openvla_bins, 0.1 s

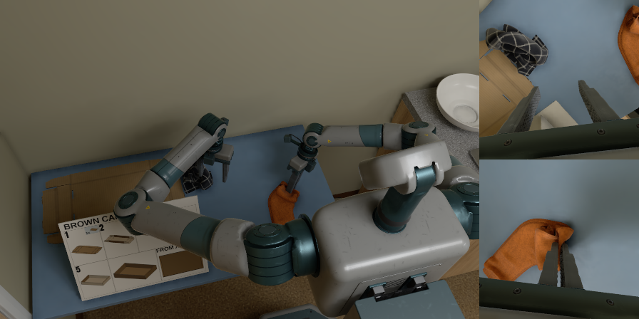R 193 109 1800, -25 74 62, 60 -38 70, 6. L -92 53 1635, -3 58 82, 96 25 -13, 74. Base. Camera 1550, 4 -57 -82

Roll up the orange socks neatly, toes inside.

129 128 127 128 127 129 5 128 128 128 128 128 128 147 128 128 128
